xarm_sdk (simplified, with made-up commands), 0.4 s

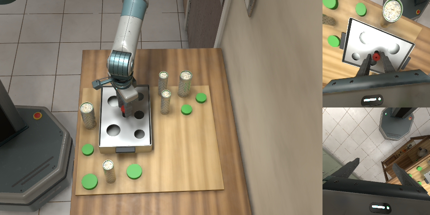R 441 -280 321, 0 0 -100, 0 100 0, 128. L 545 351 107, 1 1 -100, -98 20 0, 38. Base. Camera 1124 -74 1252, -37 39 -85, 68 73 4
right.set_servo_cartesian([440.8, -280.1, 321.4, 180.0, -0.1, 180.0])
right.set_gripper_position(850)
left.set_servo_cartesian([544.7, 351.3, 107.0, -179.7, 0.4, -101.3])
left.set_gripper_position(252)
base.move(0.0, 0.0, 0.0)

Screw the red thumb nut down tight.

right.set_servo_cartesian([440.8, -280.2, 321.3, 180.0, -0.2, 180.0])
left.set_servo_cartesian([544.5, 351.0, 106.7, -179.3, 0.0, -41.9])
base.move(0.1, 0.0, 0.0)
